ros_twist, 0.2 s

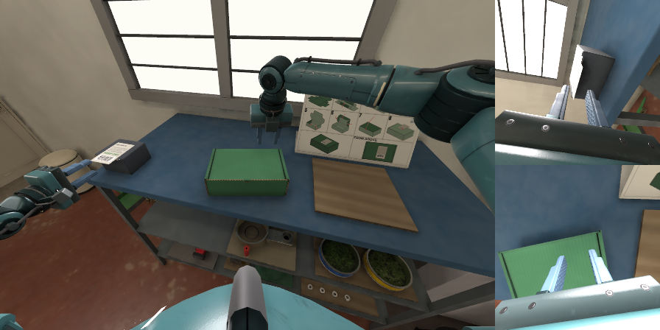R 584 -65 957, 26 -1 -96, 1 -100 1, 40. L 511 495 899, 98 -15 -13, -13 2 -99, 30. Base. Head 0 40. Camera 114 0 1247, 77 0 -64, 0 -100 0

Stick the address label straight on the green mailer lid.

right_twist: {linear: {x: 0.000, y: 0.000, z: 0.000}, angular: {x: 0.00, y: 0.00, z: 0.00}}
right_gripper: {position: 0.040}
left_twist: {linear: {x: 0.021, y: -0.005, z: -0.006}, angular: {x: -0.03, y: -0.03, z: -0.40}}
left_gripper: {position: 0.030}
cmd_vel: {linear: {x: 0.000, y: 0.000}, angular: {z: 0.00}}
head: {pan: 0.00, tilt: 0.00}
